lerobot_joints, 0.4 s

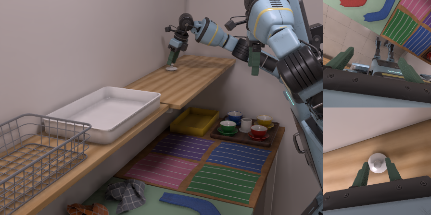R joints 131 46 -81 56 -102 98 29, 636 -467 404, 33 -12 -94, -34 -94 0, 40. L joints 163 40 -85 100 -41 115 -105, 314 189 542, 0 0 -100, 0 -100 0, 110. Torso joints 446. Base. Camera 451 1475 842, 11 -94 -33, -99 -12 0
{"right_j1.pos": 130.6, "right_j2.pos": 45.6, "right_j3.pos": -81.5, "right_j4.pos": 56.4, "right_j5.pos": -101.5, "right_j6.pos": 97.7, "right_j7.pos": 28.7, "right_grip.pos": 37, "left_j1.pos": 162.7, "left_j2.pos": 39.6, "left_j3.pos": -85.0, "left_j4.pos": 100.4, "left_j5.pos": -40.6, "left_j6.pos": 115.4, "left_j7.pos": -105.5, "left_grip.pos": 100, "t1.pos": 446.2, "forward.pos": 0.0, "left.pos": 0.0, "turn_left.pos": 0.0}

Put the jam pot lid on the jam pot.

{"right_j1.pos": 129.2, "right_j2.pos": 46.7, "right_j3.pos": -81.3, "right_j4.pos": 58.3, "right_j5.pos": -101.2, "right_j6.pos": 96.6, "right_j7.pos": 29.7, "right_grip.pos": 37, "left_j1.pos": 162.7, "left_j2.pos": 39.7, "left_j3.pos": -85.0, "left_j4.pos": 100.4, "left_j5.pos": -40.6, "left_j6.pos": 115.4, "left_j7.pos": -105.5, "left_grip.pos": 100, "t1.pos": 446.3, "forward.pos": 0.0, "left.pos": 0.0, "turn_left.pos": 0.0}
